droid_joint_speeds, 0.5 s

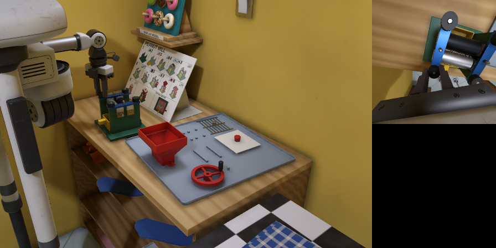R joints -99 98 86 109 81 91 -26, 578 331 150, 0 0 -100, 28 -96 0, 26. Torso joints 627. Base. Camera -77 -887 693, 61 65 -46, 73 -68 1

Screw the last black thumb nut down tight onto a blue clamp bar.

[0.00, -0.09, -0.08, 0.02, 0.07, 0.08, 2.03, 0.83, -0.005, 0.000, 0.000, 0.000]
